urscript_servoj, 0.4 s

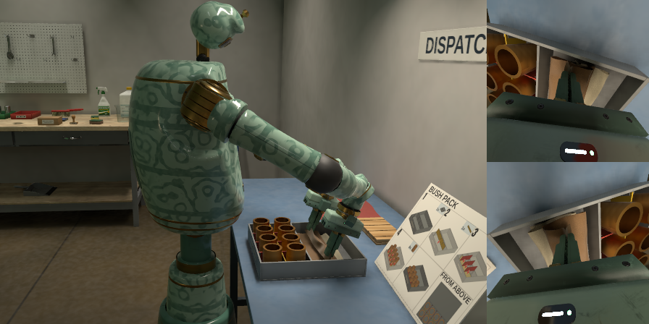R joints 63 18 -93 70 114 -99 -8, 400 -105 59, -34 0 -94, -94 -1 34, 2. L joints 45 13 -61 71 101 -124 2, 393 93 58, -34 0 -94, 94 1 -34, 3. Torso joints 480. Base. Camera 16 -1267 634, 10 96 -24, 100 -10 1
servoj([1.1044, 0.3218, -1.6172, 1.2240, 1.9920, -1.7208, -0.1388]) # right
rq_move(249) # right
servoj([0.7852, 0.2294, -1.0673, 1.2306, 1.7602, -2.1677, 0.0273]) # left
rq_move(249) # left
set_torso([0.480])
set_base([0.000, 0.000, 0.0000])

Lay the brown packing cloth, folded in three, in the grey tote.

servoj([1.0785, 0.3089, -1.6154, 1.1858, 2.0065, -1.7234, -0.1654]) # right
rq_move(255) # right
servoj([0.7698, 0.2196, -1.0685, 1.1995, 1.7568, -2.1555, 0.0043]) # left
rq_move(246) # left
